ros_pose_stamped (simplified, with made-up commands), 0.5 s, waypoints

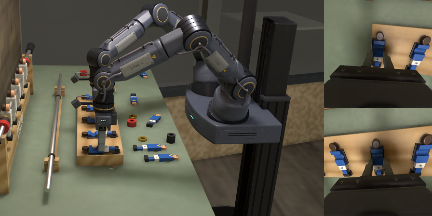R 554 116 61, 0 8 -100, -1 -100 -8, 29. L 557 355 64, 4 7 -100, -1 -100 -7, 29. Base. Camera 638 1759 779, -18 -91 -38, -98 17 6
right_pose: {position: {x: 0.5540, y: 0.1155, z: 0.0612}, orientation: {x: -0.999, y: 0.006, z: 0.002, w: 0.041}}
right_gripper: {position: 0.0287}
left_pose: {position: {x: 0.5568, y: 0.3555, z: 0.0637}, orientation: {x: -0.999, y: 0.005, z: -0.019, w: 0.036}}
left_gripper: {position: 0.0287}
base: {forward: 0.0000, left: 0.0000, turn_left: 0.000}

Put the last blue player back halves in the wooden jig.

right_pose: {position: {x: 0.5543, y: 0.1172, z: 0.0572}, orientation: {x: -1.000, y: 0.006, z: 0.002, w: 0.002}}
right_gripper: {position: 0.0002}
left_pose: {position: {x: 0.5582, y: 0.3574, z: 0.0604}, orientation: {x: -1.000, y: 0.004, z: -0.018, w: -0.003}}
left_gripper: {position: 0.0000}
